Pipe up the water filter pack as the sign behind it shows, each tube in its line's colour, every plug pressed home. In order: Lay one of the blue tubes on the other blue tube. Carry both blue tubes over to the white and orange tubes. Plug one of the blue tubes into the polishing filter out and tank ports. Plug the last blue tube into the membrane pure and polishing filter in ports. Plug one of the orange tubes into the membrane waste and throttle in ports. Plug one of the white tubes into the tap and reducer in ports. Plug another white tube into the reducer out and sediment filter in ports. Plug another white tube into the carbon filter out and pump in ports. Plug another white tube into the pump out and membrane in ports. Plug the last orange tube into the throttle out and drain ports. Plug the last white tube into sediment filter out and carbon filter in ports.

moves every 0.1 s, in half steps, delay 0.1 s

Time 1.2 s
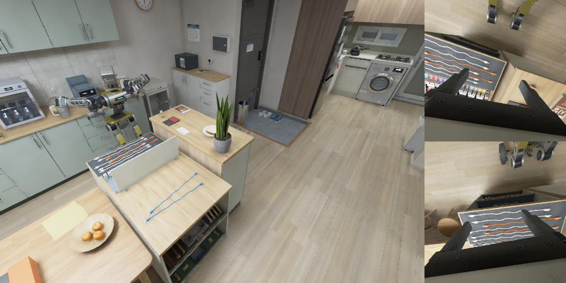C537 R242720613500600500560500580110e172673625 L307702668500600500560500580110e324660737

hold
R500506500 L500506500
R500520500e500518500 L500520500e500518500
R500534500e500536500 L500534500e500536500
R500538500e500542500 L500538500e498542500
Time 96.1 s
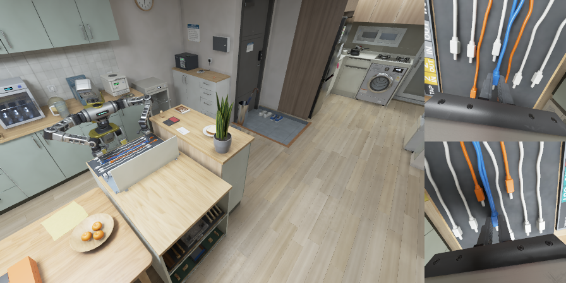C537 R255783554500600500572500430012e189700545 L334783634500600500428500570012e334701702

R494474523 L492474523
R489454545 L487454544
R482460568 L482460568
R478484581e503480505 L481484580
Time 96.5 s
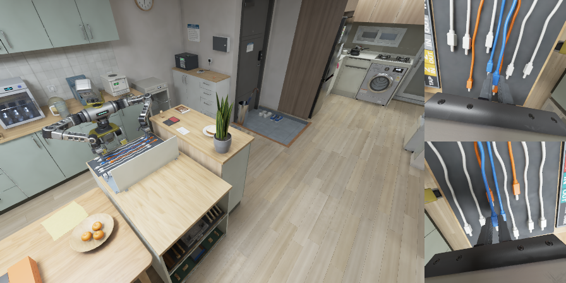C537 R253776563500600500572500430012e186697546 L331775643501600500428501570012e333699712

R480516573 L482516574
R484536558 L484538558
R490530533 L491530531
R498512510 L498512510
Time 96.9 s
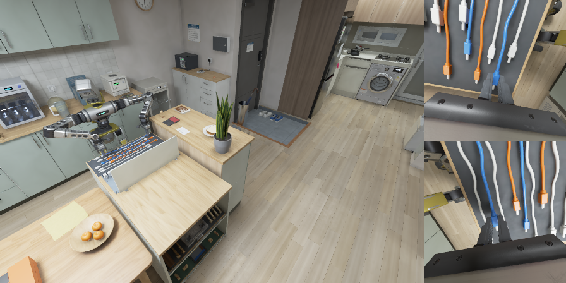C537 R249780575500600500572500430012e190697546 L328780656500600500428500570012e331702724

R500502500
L500500500
hold
R500502500 L500502500
R500516498 L500514500500502502500
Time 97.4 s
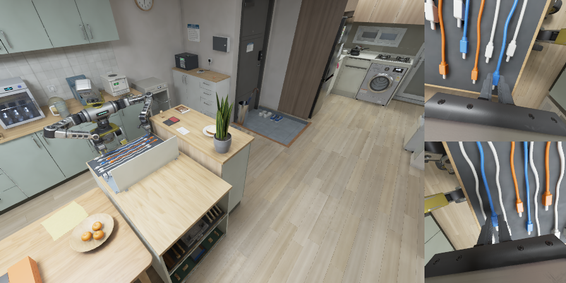C537 R249781575500600500572500430012e190697546 L328781656500600500428500570012e331702724

R499528498 L500526502
R500526498 L500526500
R500518500 L500518500
Le501496496
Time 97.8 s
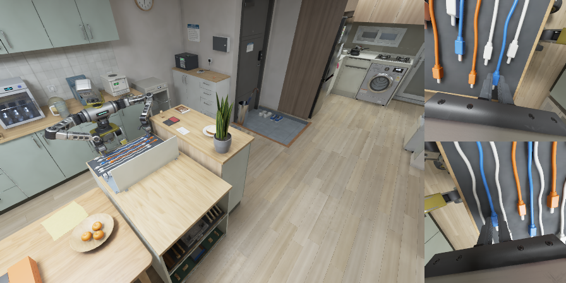C537 R249786575500600500571500430012e191700545 L328786656500600500429500570012e331704723

R500502502500500500510 L500502500500500500510
R500500500500500500506 L500500500500500500506
R500498500 L500498500
R500480500 L500480500
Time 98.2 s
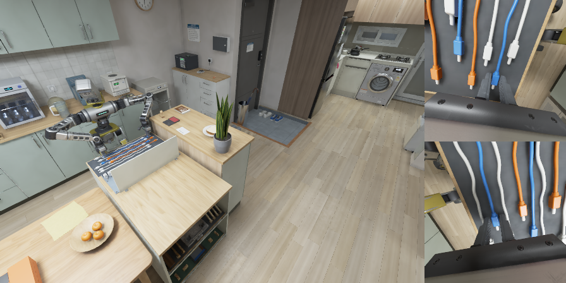C537 R249786575500600500571500430018e191700545 L328786656500600500429500570018e331703723

R500464500 L500464500
R500472500 L500472500
hold
hold
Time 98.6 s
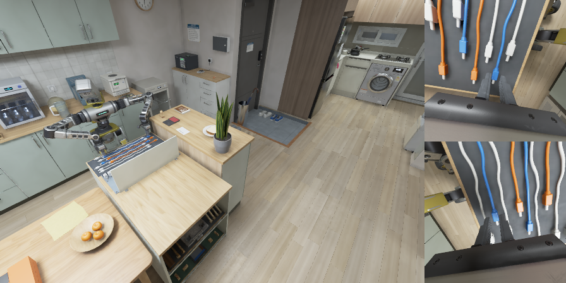C537 R249781575500600500572500430018e190698546 L328781656500600500429500570018e331702724

hold
R500486500489500510506 L500486500511500490506
R500472500479500518500 L500472500519500480500
R502470500476500521500 L500470500522500477500
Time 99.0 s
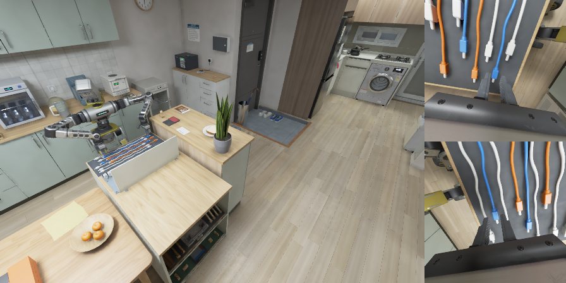C537 R249778575494600493572500430024e195694547 L328778656507600507429500570024e331700720

R500476500478500523500e569466523 L500476500524500477500
R500486500478500523500 L502486500524500477500
R500496500476500523500 L500496500524500479500
R500502500476500523500 L500502500524500479500
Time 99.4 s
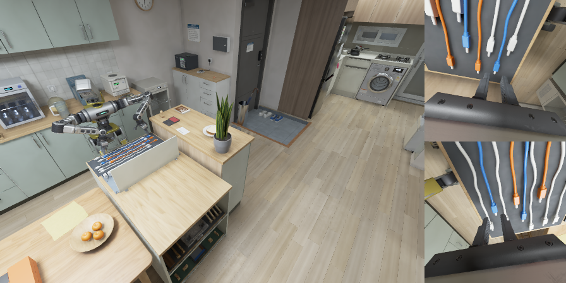C537 R249775575477594476572500430024e210689552 L328774656523594524429500570024e333695707

R500504500476500523500 L500504500524500477500e499486428
R500504500476500521500 L500504500522500477500
R500504500479500520500 L500502500522500478500
R500502500487500513500 L500502500513500487500
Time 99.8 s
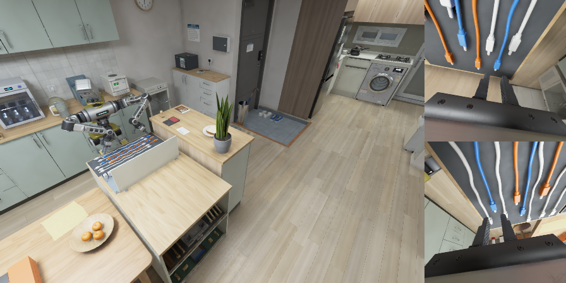C537 R249775575462584461571500430024e224690558 L328775656539584539429500570024e332693692

hold
hold
hold
R500528500502500500496 L498526500500502502496
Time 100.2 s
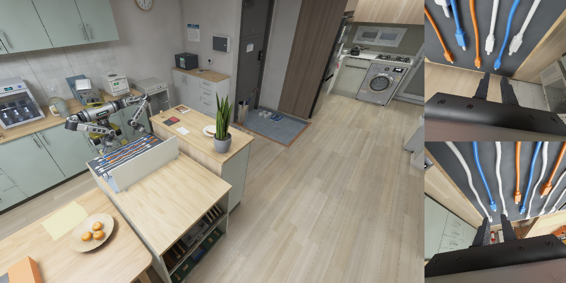C537 R249776575460582459572500430024e225690559 L328775656540582541429500570024e332694690

R500550502 L498550500
R500538502 L498540500
hold
L500500500500500500500
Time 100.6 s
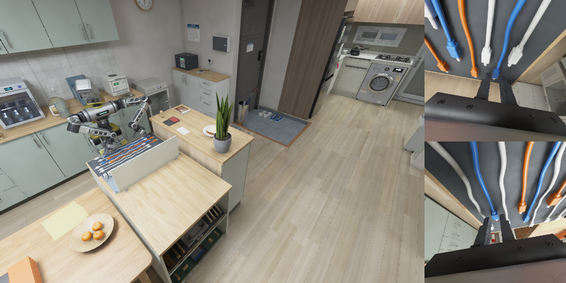C537 R249782575460582459571501430020e228695559 L328782656540582540429500571020e332698688

R500500500
hold
hold
R500512500 L500510500
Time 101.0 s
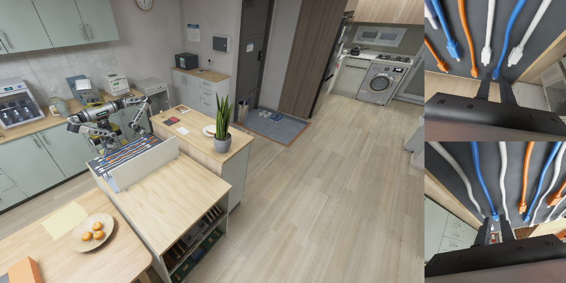C537 R249782575460582459571500430020e228695559 L328782656540582541429500571020e332698688

R500522500 L500522500e503520497
R500518500 L500520500e505524503
R500508500 Le504520507
R500504500 L500502500
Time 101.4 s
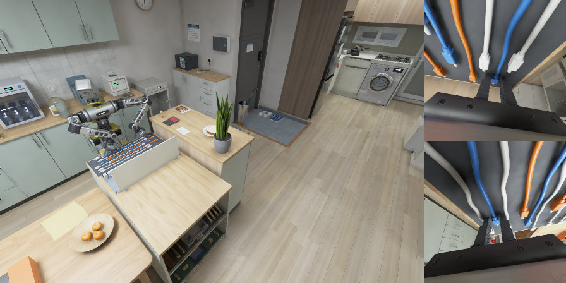C537 R249786575460582459572500430020e229697559 L328785656540582540429500571020e333702688

L500502500
hold
R500504500500500500479 L500502500500500500479
hold
hold
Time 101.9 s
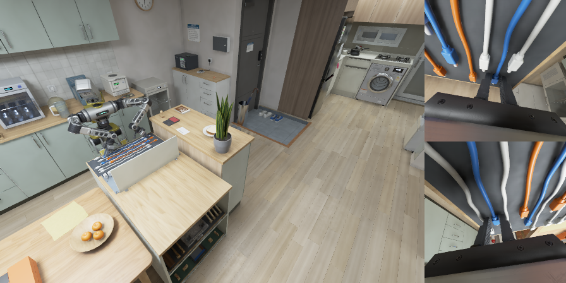C537 R249786575460582459572500430013e229697559 L328786656540582540429500571013e333702688

hold
R499492498503504495500 L498490500495498503500
R497470495506508485500 L497470495486494505500
R497454495506512475500 L496452493478490507500
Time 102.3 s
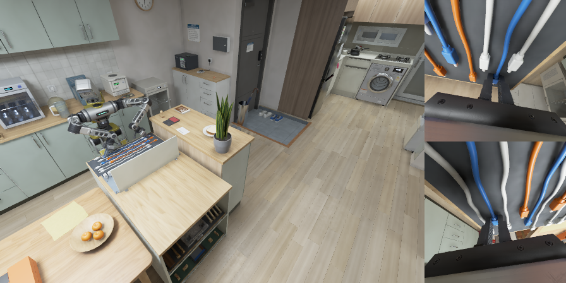C537 R249784575461583461570499429012e225694557 L328784656539584539428501570012e333700692

R497450495507516471500 L496450493473488510500
R498456491509518469500 L496456491470486511500
R501460488509516469500e423472479 L499462487470486511500
R503468486508516469500 L502468484471486509500
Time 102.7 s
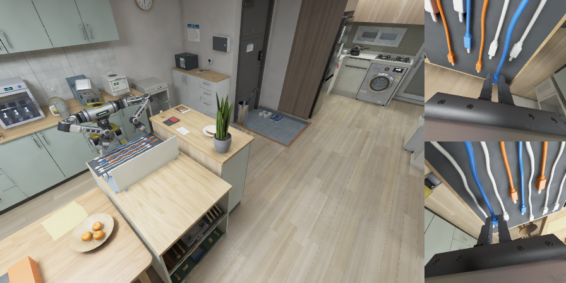C537 R249774573477592470560489421012e209687552 L327774654529593524422509562012e333697706

R506474483508518469500 L505474481469484509500
R510480478509518469500 L504480474469484511500
R512484474509516469500 L504484468470486511500
R515486473508516469500 L505486464471486509500
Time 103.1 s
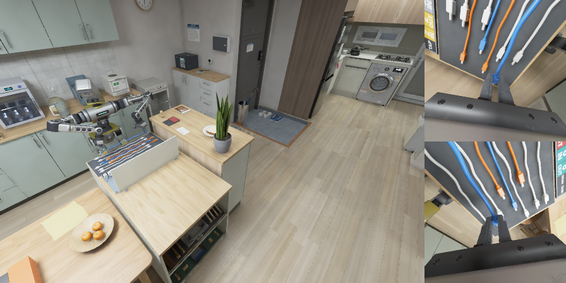C537 R250769569496597477546482413012e193687549 L327768649520598504414515550012e332698715

R517486471508518469500 L504486460469486509500
R518486467508518469500 L504486458469486511500e497506522
R521486466508516469500 L505486454469486511500e497502514
R521488464508516469500 L504488448469486511500
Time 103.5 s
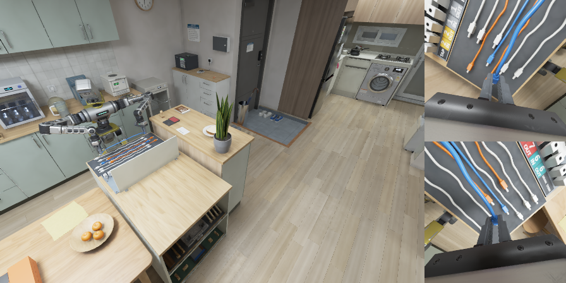C537 R254766563517597482529478407012e179691547 L328765640513598484409518536012e332699719

R523490462508518469500 L502488443470486511500
R524490461510518467500 L502490441471486509500
R524490461510516467500 L501490438469486509500
R524490459508516469500 L498490434469486511500
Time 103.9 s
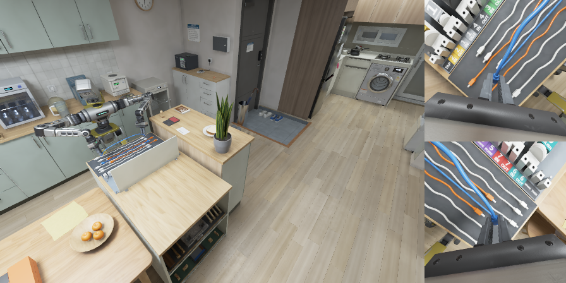C537 R259763554537592485511479403012e169697548 L328763627508593463404517522012e332701718

R524492459508516469500e470518505 L496492431469486511500
R524492459508518467500e472516506 L495492429469486509500
R524492459508518467500 L491492428469486509500
R523494456508516469500 L488494423469486511500
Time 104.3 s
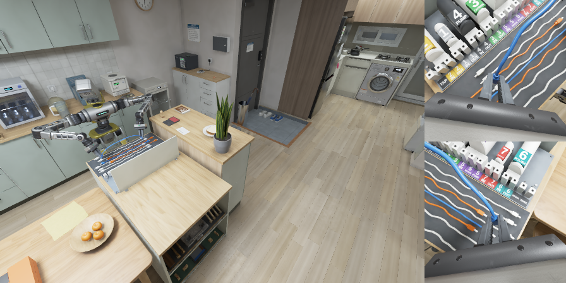C537 R264761545556581484494484401012e163701549 L327761612506582444401513508012e334704713

R523496456508516469500 L485496418469486511500
R521496458508518469500 L479496415469486509500
R520496460510518467500 L474496411469486509500e505534444
R518498461509514471500e494514501 L468498410471488509500e501540435
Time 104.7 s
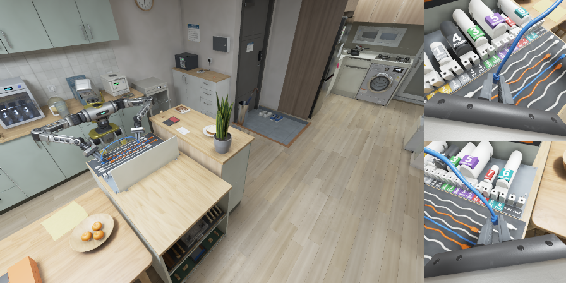C537 R269760536571567480479493402012e160706549 L323760594507568427400505496012e335710702

R515500464505510479500e498504500 L463500407478490507500e496542425
R512500468503508486500e505508497 L457500407486494505500e490538415
R511500472 L452500410e483524409
R508504477 L447502413e476514406
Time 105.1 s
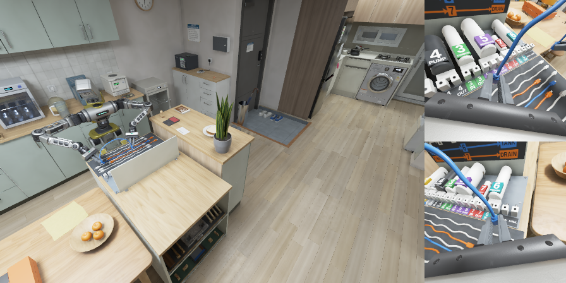C537 R272760528578558477471501404012e161708549 L315760574508558419401499490012e332718684

R505504479498500500500 L445504415e469512408
R503504480 L443504414e460514408
R503506480 L443504414e454510411
R505506481 L445504415e447508413
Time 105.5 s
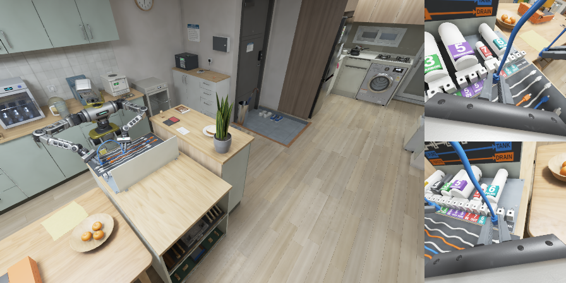C537 R273761524579557477471500404012e163707548 L302761555508558419401499489012e324720663

R505506479 L446506415e440504416
R508510477e515504496 L449510414
R510510474e518510494 L454510411
R523516466 L477518416
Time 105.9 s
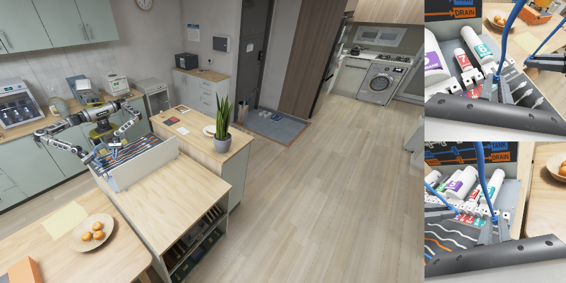C537 R275763519579557477471500404012e166707547 L290763536508558419401499489012e309721646

R540526454 L515526428
R540526460e554514488 L535526451
R521512480 L524512479
L507500498499500498500
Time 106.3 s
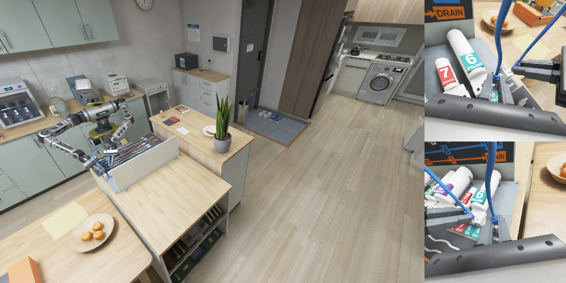C537 R282768511579557477471500404012e175709545 L292768523508558419401499489012e297724638

hold
hold
hold
hold
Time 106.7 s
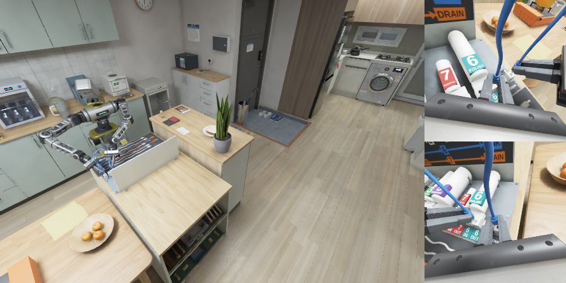C537 R282768511579557477471500404012e175709545 L292767523508558419401500489012e298724638

hold
hold
hold
hold
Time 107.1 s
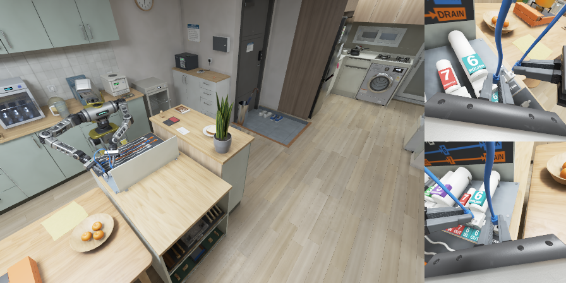C537 R282768511579557477471500404012e175709545 L293767523508558419401500489012e298724638

R498508500 L500508500
R498516501 L500516500
R498518501 L500518500
R500516500 L500516500
R500518500e502514499 L500516500
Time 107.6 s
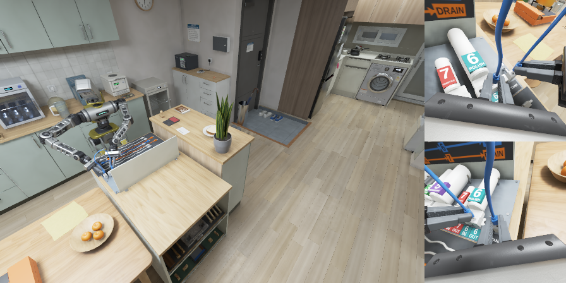C537 R281771511579557477471500404012e175710545 L293770523509558419401500489012e297725638

R500520500500500502500e502516499 L498520500
R500534500503500505500e510516500 L500532500504498501500
R502546500504500507500 L500544498508498502500
R502554499506500510500 L500550498509500504500
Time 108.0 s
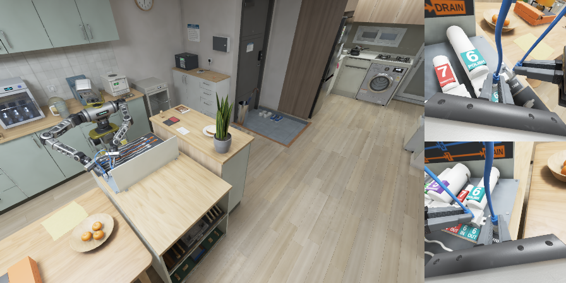C537 R281773511579557476471500404012e176713545 L293772523509557418401500489012e295727637

R502560499505500512500 L500558498511500505500
R502564500 L500560498
R502564500505498514500 L500558498512500503500
R502564499507498514500
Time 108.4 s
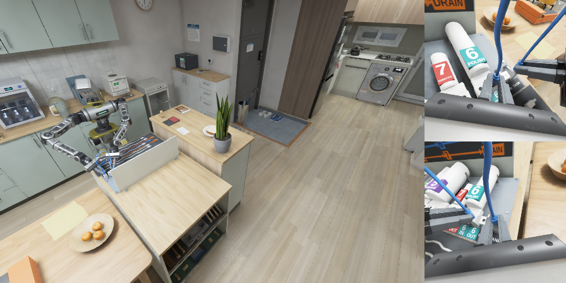C537 R281773511579556476471500404012e177713545 L293774523509557418401499489012e293728637

R504510491502500500500 L504514491502500500500
R504510491
hold
hold
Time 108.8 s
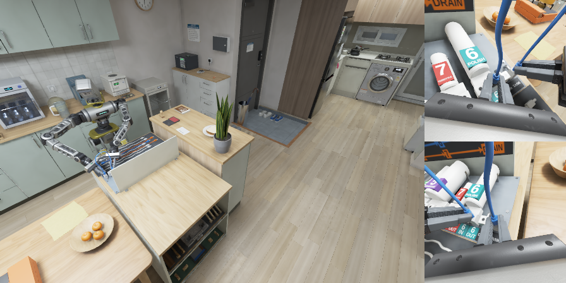C537 R281774511579557477471501404012e176713545 L293774523508558419401500490012e295728637

hold
R506524491501500504500 L506528491503498503500
R506538491502502509500 L507542489505498503500
R507552489504502509500 L507554489507498504500
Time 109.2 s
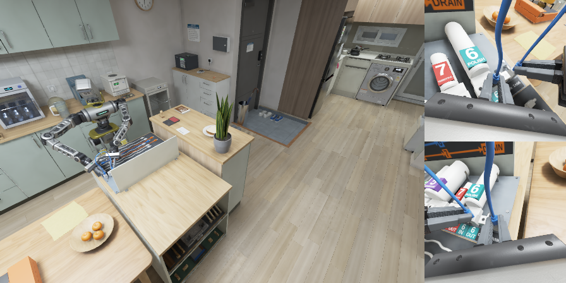C537 R281774511578557477471500404012e177713545 L293774523508558419401500490012e293728637

R506562491505500512500 L507564489509498504500
R506564491 L507568489511498505500
R507516489502500500500 L507518487504500501500
L507514489
